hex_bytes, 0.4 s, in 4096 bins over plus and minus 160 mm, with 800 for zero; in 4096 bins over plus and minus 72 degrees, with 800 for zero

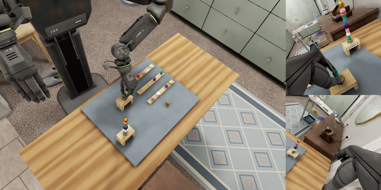R -248 444 281, 0 100 0, 61 0 -79, 81, tips 13 -10 103, 18 89 104, 3 90 105, -11 90 102, -24 88 86. L -29 778 446, -22 95 -22, -72 0 70, 3, tips 13 -28 105, 13 -50 106, 6 -37 56, -9 -35 50, -18 -34 45. Base. Camera 892, 6 87 50, 100 -7 0

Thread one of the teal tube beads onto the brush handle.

8008008008008008000008008008008008008008008008008008008008008008007F87FF82D800800800EF27F484880E7F379E8168008008008018017FA800800800800800800
